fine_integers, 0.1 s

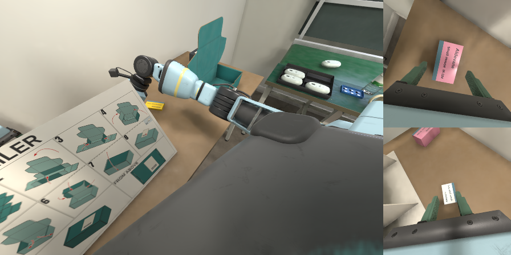R 659 -40 76, 10 66 -74, 99 -15 0, 41. L 657 315 84, 17 11 -98, 55 -84 0, 94. Base. Camera 186 -43 466, 48 -35 -80, -59 -81 0
65910,-3971,7592,-19463,-16662,-7508,4054,65656,31507,8445,-29388,-8770,-3098,9431,0,0,0

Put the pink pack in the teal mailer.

65905,-3973,7606,-19459,-16663,-7509,4054,66052,31712,5045,-29388,-8758,-3120,9431,9,-16,0
